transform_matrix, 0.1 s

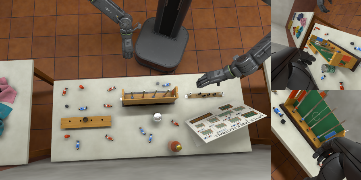R 424 -135 823, 6 -10 -99, 85 53 0, 42, tips 13 12 105, 18 67 105, 3 67 105, -10 67 102, -23 69 92. L 502 320 987, 33 9 -94, -26 96 0, 81, tips 13 10 103, 18 -89 104, 3 -90 105, -11 -90 102, -24 -88 86. Base. Camera 853 75 1946, -20 -8 -98, -36 93 0
right matrix: -0.526 0.849 0.059 0.424 0.843 0.529 -0.100 -0.135 -0.116 -0.003 -0.993 0.823; gripper: 0.042; thumb: 0.013 0.012 0.105; index: 0.018 0.067 0.105; middle: 0.003 0.067 0.105; ring: -0.010 0.067 0.102; little: -0.023 0.069 0.092
left matrix: -0.907 -0.263 0.328 0.502 -0.246 0.965 0.094 0.320 -0.341 0.004 -0.940 0.987; gripper: 0.081; thumb: 0.013 0.010 0.103; index: 0.018 -0.089 0.104; middle: 0.003 -0.090 0.105; ring: -0.011 -0.090 0.102; little: -0.024 -0.088 0.086
base: 0.000 0.000 0.000

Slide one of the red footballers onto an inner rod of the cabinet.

right matrix: -0.526 0.848 0.058 0.425 0.843 0.529 -0.099 -0.134 -0.115 -0.003 -0.993 0.823; gripper: 0.043; thumb: 0.013 0.011 0.104
left matrix: -0.907 -0.264 0.327 0.503 -0.246 0.965 0.094 0.320 -0.341 0.005 -0.940 0.986
base: 0.037 -0.013 0.009
